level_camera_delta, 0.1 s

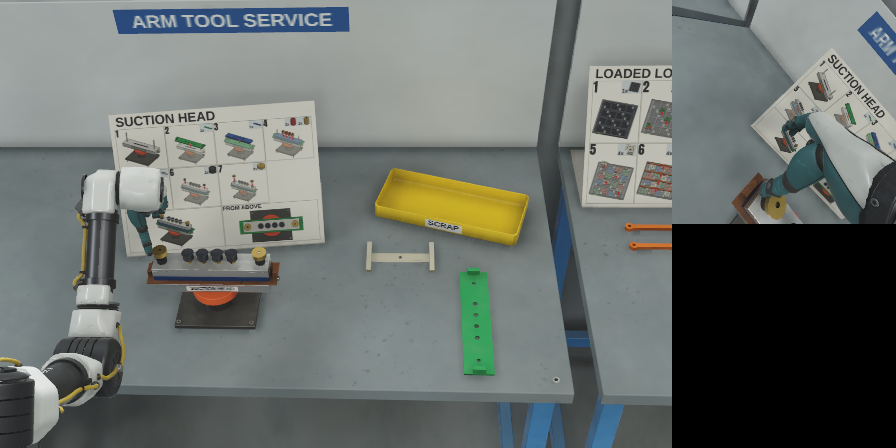R -428 1223 1235, 0 100 0, -29 0 96, 89, tips 18 -3 125, 24 101 125, 6 101 126, -10 41 66, -21 39 59. Base. Camera 1379, -3 70 71, 100 5 0

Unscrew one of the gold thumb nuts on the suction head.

R515500483500500500503t500496499i500500500m500500500l500500500 B500500500
